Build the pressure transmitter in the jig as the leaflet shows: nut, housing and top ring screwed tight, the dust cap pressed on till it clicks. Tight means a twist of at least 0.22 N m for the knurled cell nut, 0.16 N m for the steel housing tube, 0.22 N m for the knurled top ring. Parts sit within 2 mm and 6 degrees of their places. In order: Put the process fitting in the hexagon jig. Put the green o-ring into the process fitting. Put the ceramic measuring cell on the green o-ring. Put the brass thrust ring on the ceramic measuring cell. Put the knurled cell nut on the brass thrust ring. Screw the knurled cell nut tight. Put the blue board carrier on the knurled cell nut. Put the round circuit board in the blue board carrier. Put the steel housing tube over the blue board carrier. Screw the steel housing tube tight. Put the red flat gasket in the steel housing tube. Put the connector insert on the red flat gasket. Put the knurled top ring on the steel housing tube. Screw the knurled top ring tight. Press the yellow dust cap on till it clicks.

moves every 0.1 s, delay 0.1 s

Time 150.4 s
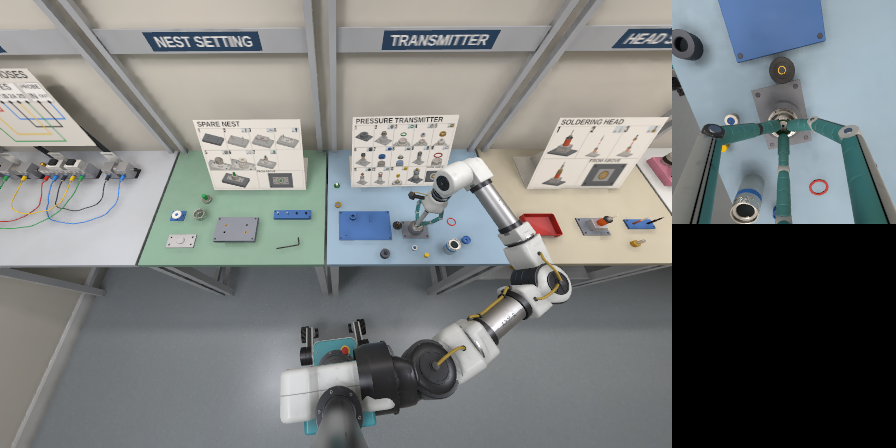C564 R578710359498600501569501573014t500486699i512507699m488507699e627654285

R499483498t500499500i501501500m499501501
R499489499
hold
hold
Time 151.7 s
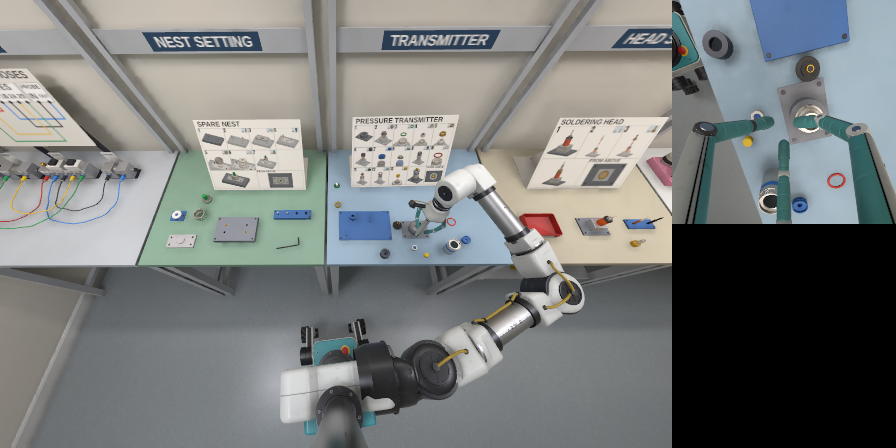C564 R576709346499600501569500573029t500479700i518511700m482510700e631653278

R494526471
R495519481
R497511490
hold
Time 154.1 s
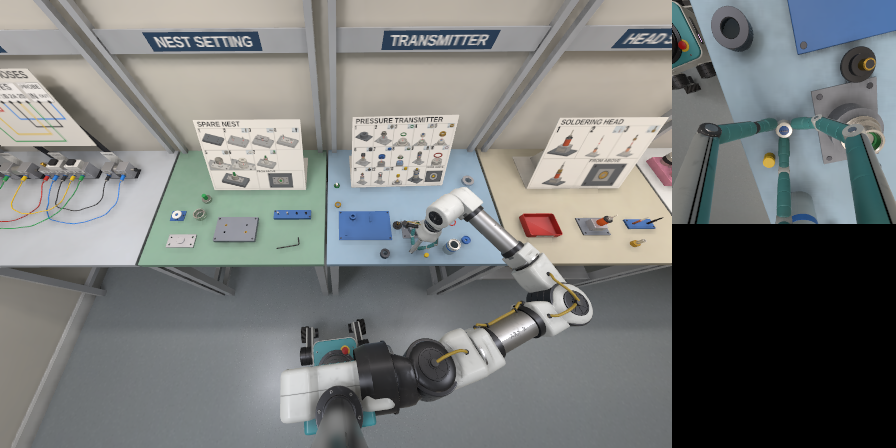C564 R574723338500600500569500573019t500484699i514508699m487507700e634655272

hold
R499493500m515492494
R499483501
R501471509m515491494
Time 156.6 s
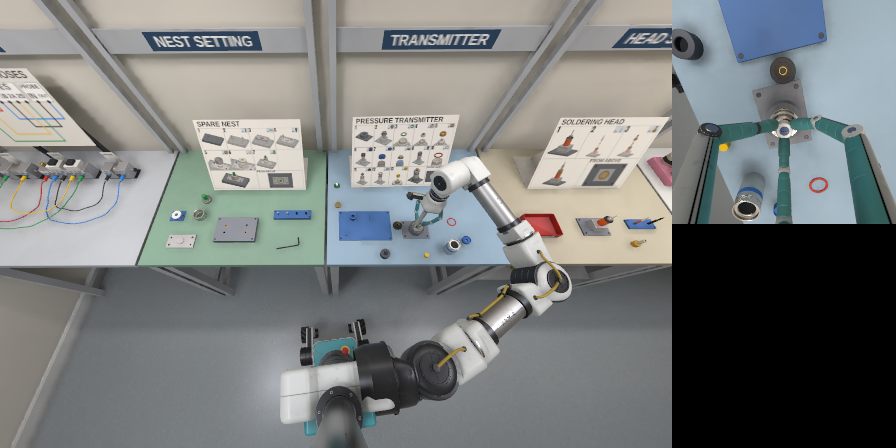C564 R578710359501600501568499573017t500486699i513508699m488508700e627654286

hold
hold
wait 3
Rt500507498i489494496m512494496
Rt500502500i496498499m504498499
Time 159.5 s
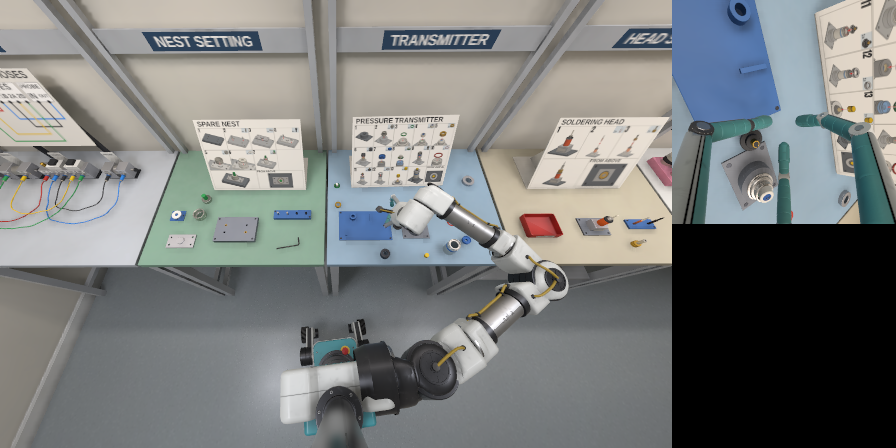C564 R547705372502580560568454558035t500476699i521512700m479512699e624656290

R423512528495497510500e457512553
R428511530481498507500
R434511529472498503500
R440510527467499500500
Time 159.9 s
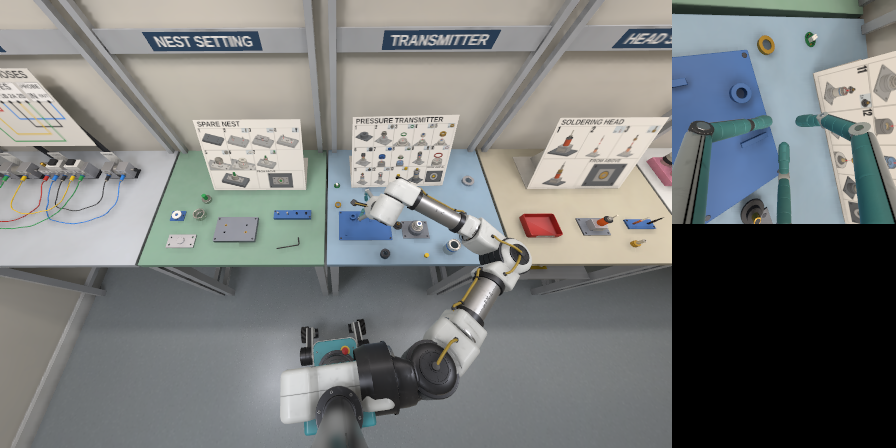C564 R523710381494587549570469564035t500476699i521512700m479512699e607660310

R444509525465499497500
R446510524466499495500
R449510522469499495500
R457510517478500496500
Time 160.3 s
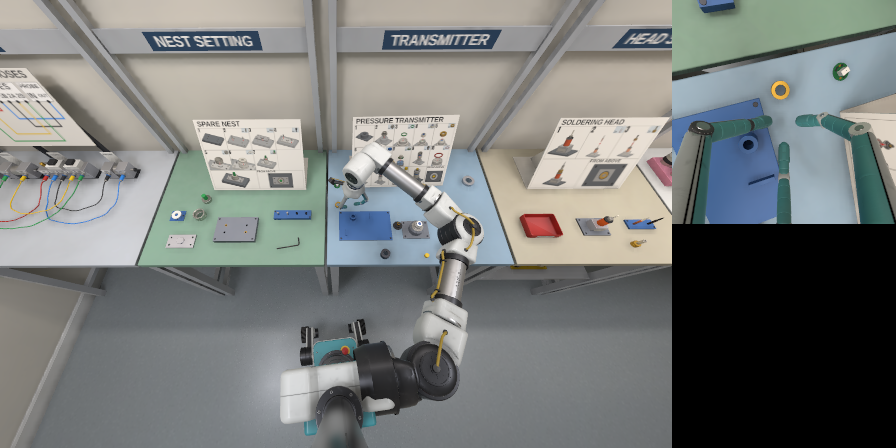C564 R506715387498599511568493573035t500476699i521512700m479512699e579658327

R468508511487500497500
R481505506
hold
hold
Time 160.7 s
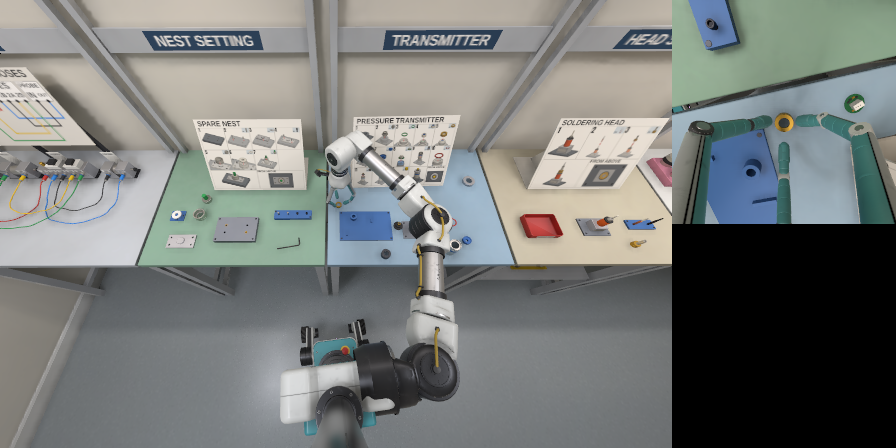C564 R499717389500600499568500573035t500476699i521512700m479512699e566658331

hold
hold
hold
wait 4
R500505498
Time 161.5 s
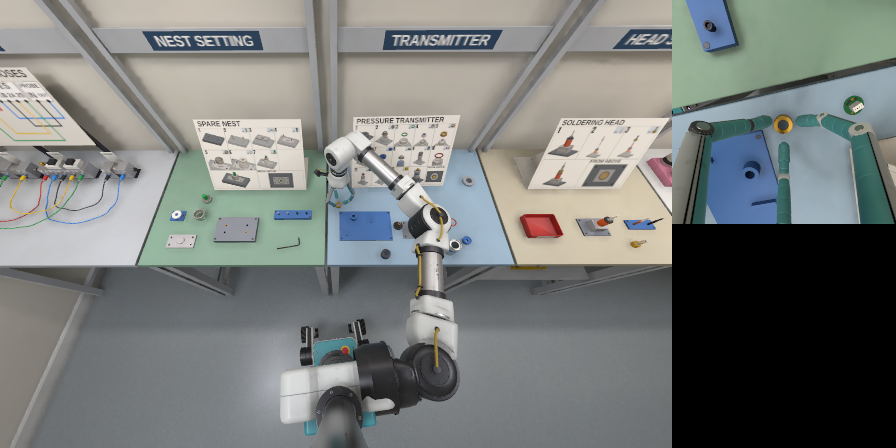C564 R498718389500600500568500573035t500476699i521512700m479512699e565658331

R501511498
R501515498
R500513499
R499508499
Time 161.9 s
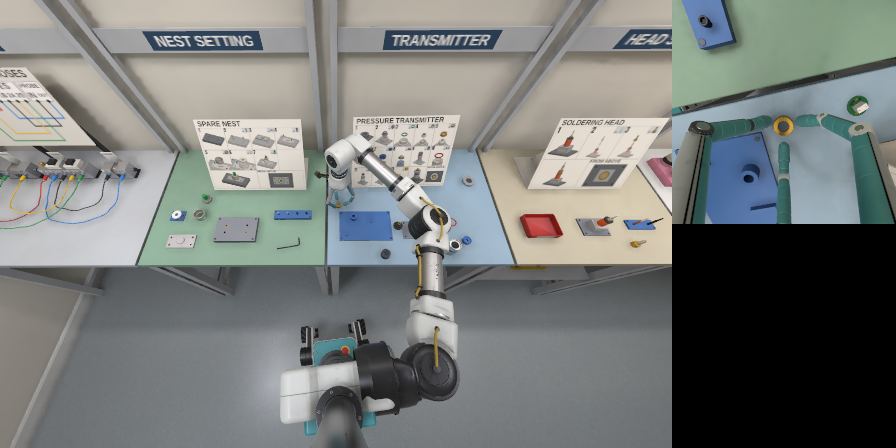C564 R499721389500600500568500573035t500476699i521512700m479512699e566659331

hold
hold
hold
hold
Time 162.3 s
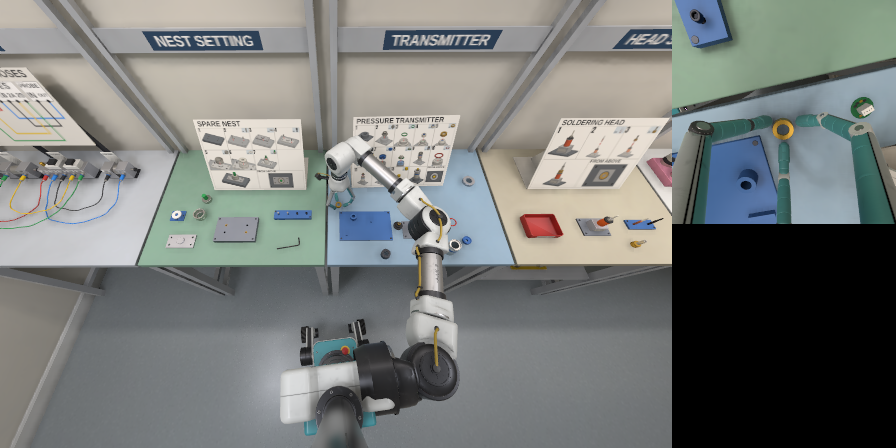C564 R499723389500600500568500573035t500476699i521512700m479512699e566661331

Rt500504500i495497500m504498500
hold
Rt500504500m504498500
Rt500504500i495497500m504498500
Rt500505500m504498500
Rt500502499i497498499m502498499
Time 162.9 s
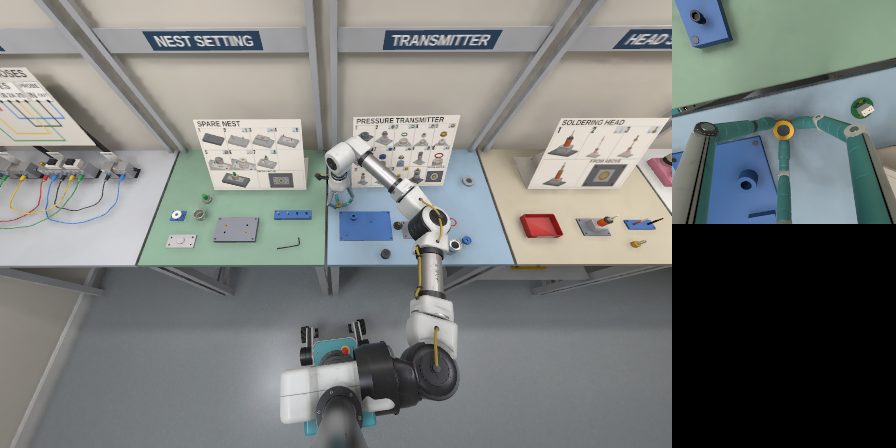C564 R499723389500600500568500573025t500481700i516509700m483510700e566660331

Rt500505498i492495497m508495497
Rt500507497i489493495m511493496
R501495498i489494496m510494497
R502486498t500507498
R511477494m511495496
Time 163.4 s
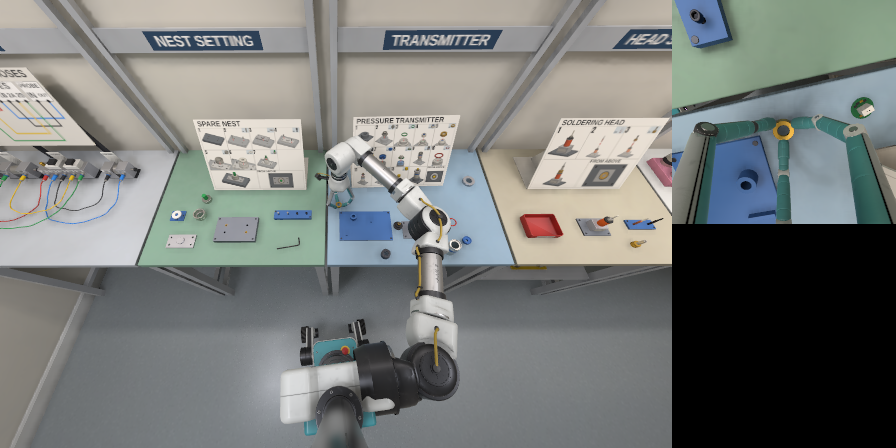C564 R499723389500600500568500573023t500482699i515508699m484509699e566660331

R525471489
R541470484
R555471479
R564474475
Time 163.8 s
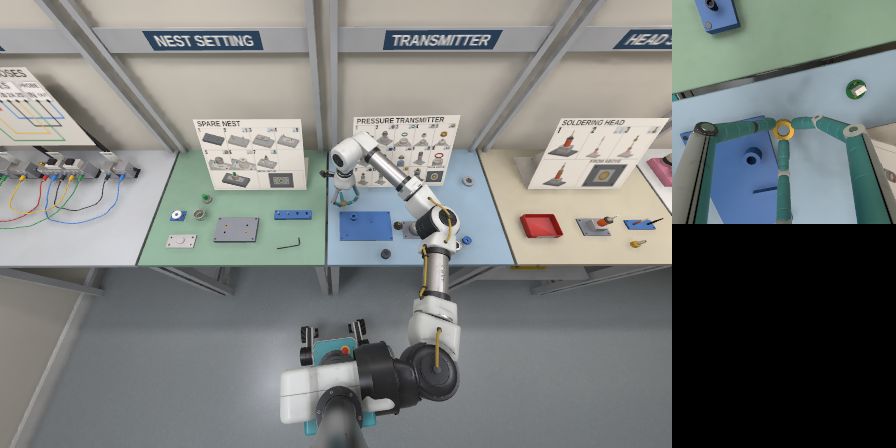C564 R508714386500600500568500573023t500482699i515508699m484509699e578657328

R569478473
R571481471
R572484472
R572487471
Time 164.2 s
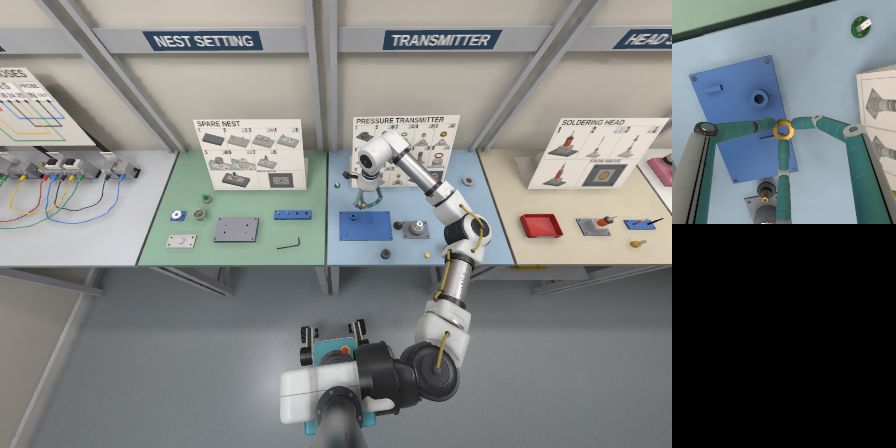C564 R530707378500600501568500573023t500482699i515508699m484509699e598655318

R572490471
R572493471
R572495471
R570498472
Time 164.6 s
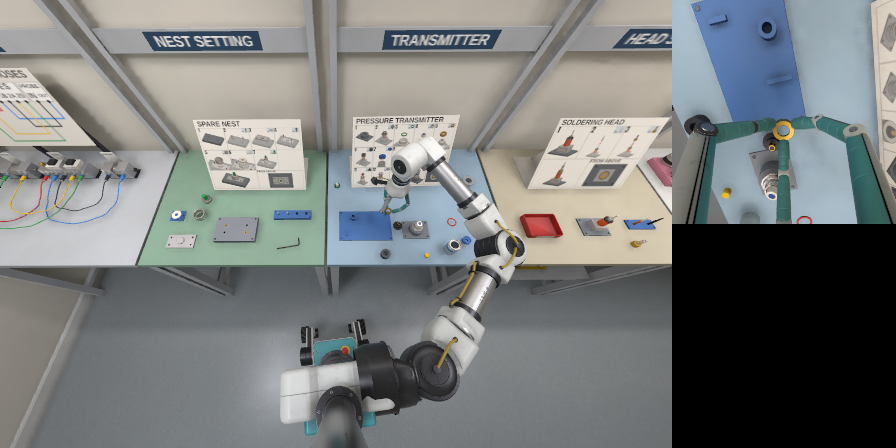C564 R554704369500600501568500573023t500482699i515508699m484509699e615655303

R565501474
R554504478
R540505484
R525504490
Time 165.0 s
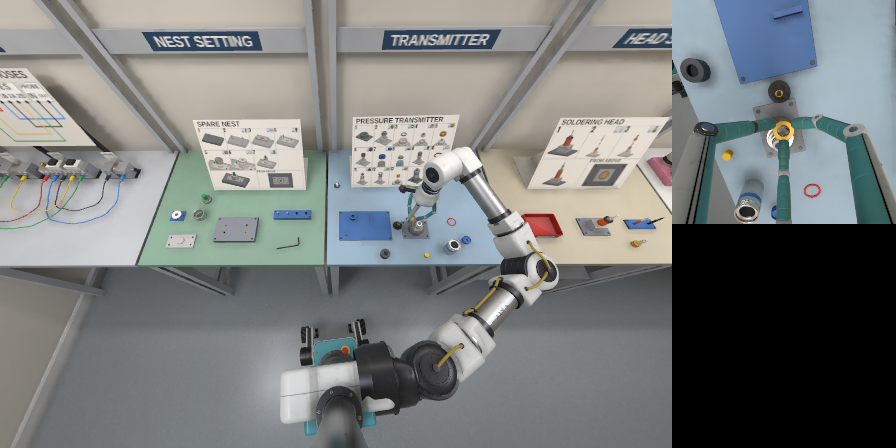C564 R574705361500600500568500573023t500482699i515508699m484509699e625654289

hold
R504500497
hold
hold
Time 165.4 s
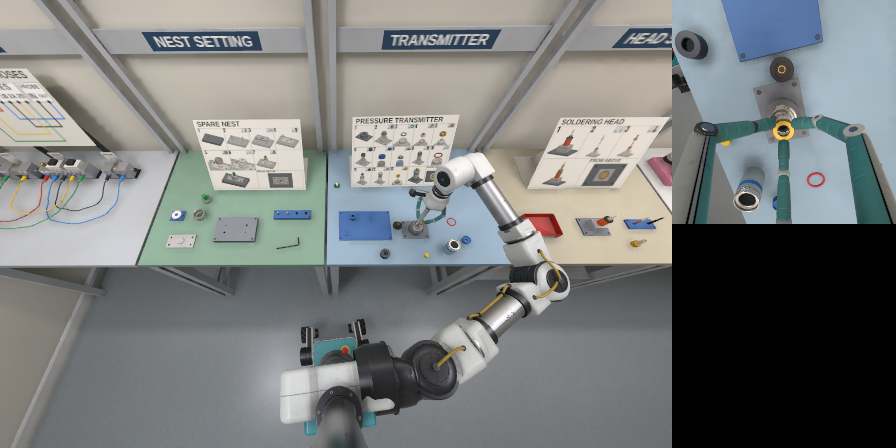C564 R579706359500600500568500573023t500482699i515508699m484509699e626654287

hold
R498499498i490495496m511496496
R497500498
R496501498501500500500
R497503498
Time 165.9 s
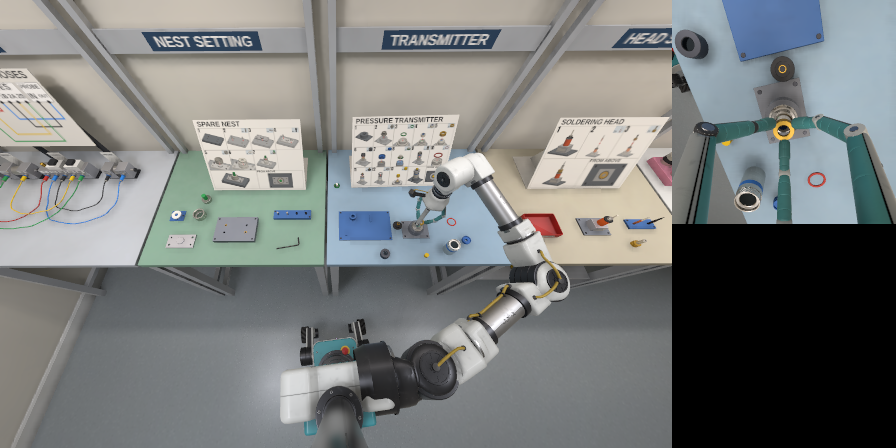C564 R578707359500600500568500573023t500482699i516509699m485510699e626655287

R498505499
R499506499
R499505499i489494496m509494497
R499504499
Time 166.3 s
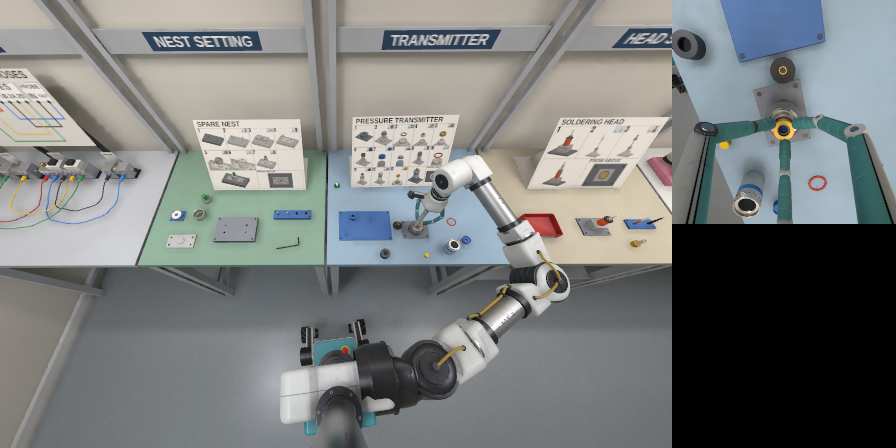C564 R578709359500600501568500573023t500482699i515509699m485510698e627655286

hold
R499498499
hold
hold
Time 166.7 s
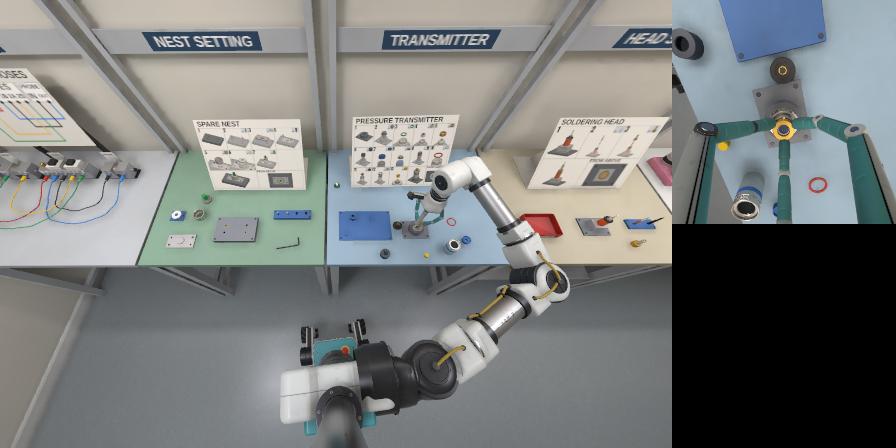C564 R578709359500600501568500573023t500482699i515509699m485509699e627655286

hold
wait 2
Rt500505499i492495498m507496498
Rt500502499i497498499m502499499
Rt500499500i501500500m499500500
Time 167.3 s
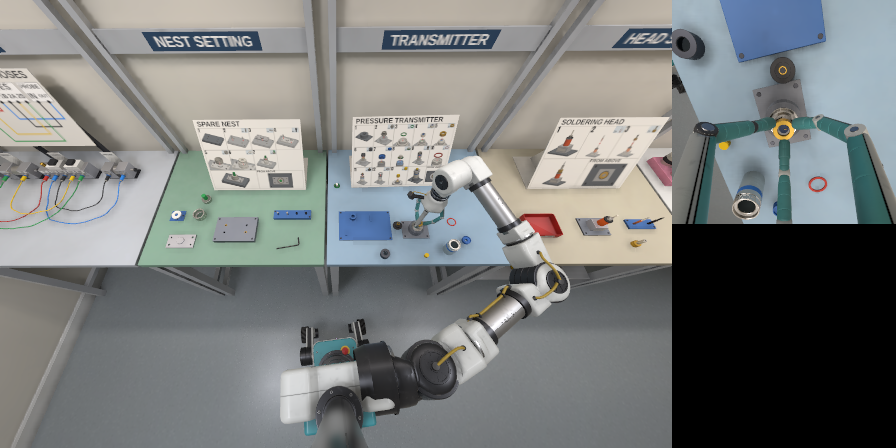C564 R578709359500600501568500573024t500481699i515509699m485509699e627655286

Rt500499500i501501500m499501500
Rt500498500i501501500m499501500
Rt500497500i502501500m498501500
Rt500494500i505503500m495503500
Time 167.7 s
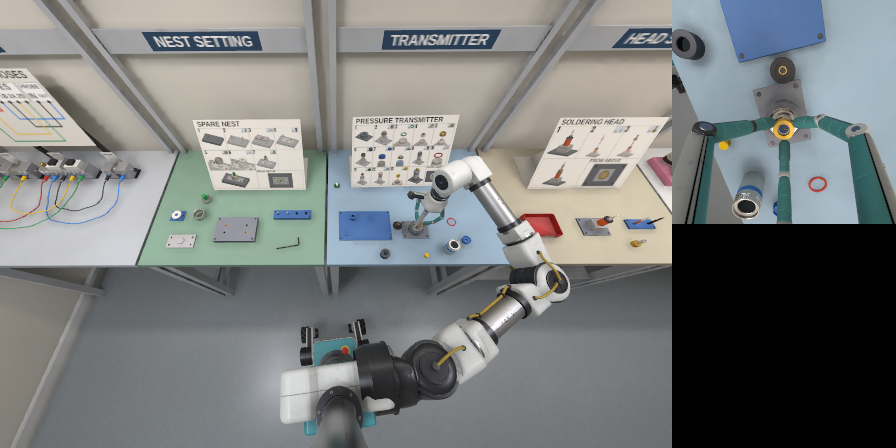C564 R578709359500600501568500573029t500479699i517510699m483511699e627655286

Rt500493500i507504500m493504500
Ri506503500
Rt500497501m496501501
hold
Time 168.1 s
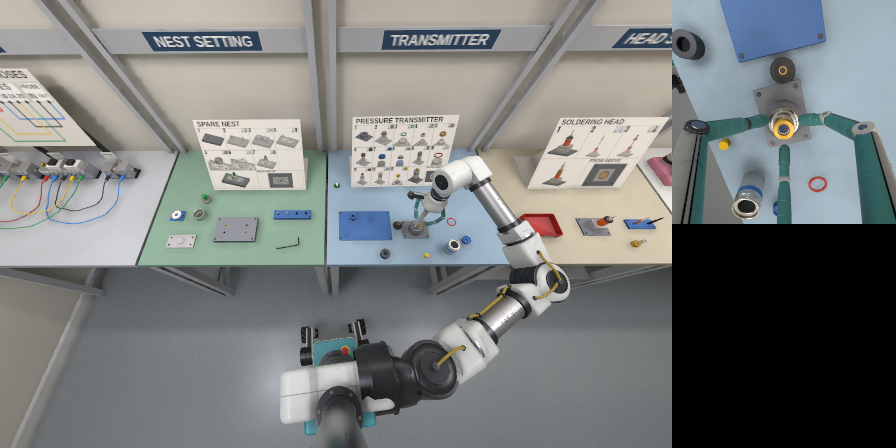C564 R578709359500600501568500573044t500471699i525514700m476515699e627655286

Rt500499500
R498497499
R497490497502500499500
R494483494505500499500
R485482486512500497500
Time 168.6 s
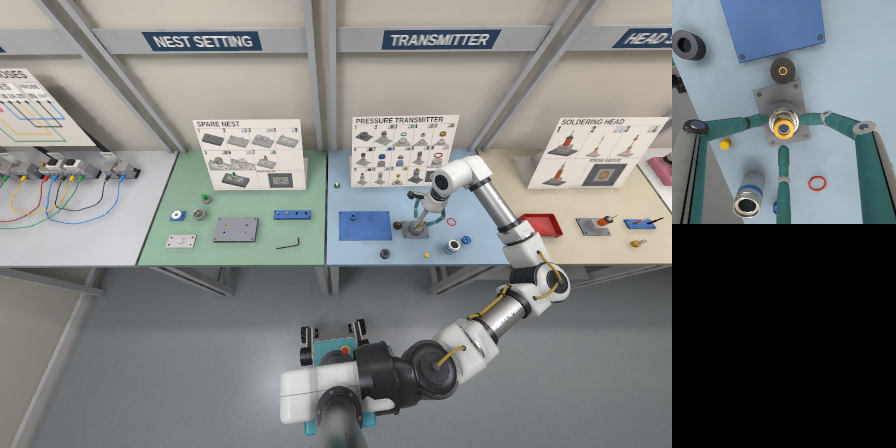C564 R578707358501600503568498573046t500471699i525514700m474514700e627655286

R474486476519500495500
R461496464526500495500
R450504455526500497500
R444511451513500501500
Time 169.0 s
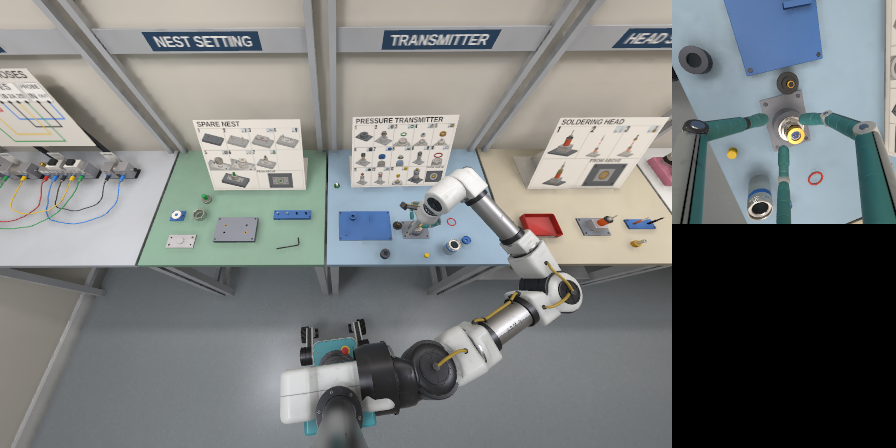C564 R568705351506596527568476570046t500470699i525514700m474514700e631653278

R442515453496500504500
R448518462481500505500
R455518470473499505500
R466516477475500503500e479511534
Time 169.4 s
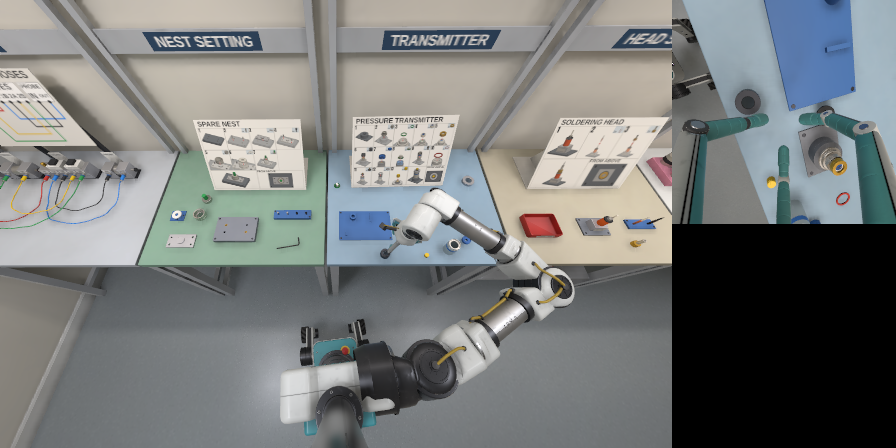C564 R550710337502599516568487572046t500470699i525514700m474514700e626656287

R474514482482500502500
R484509488490500501500
R491504493
hold
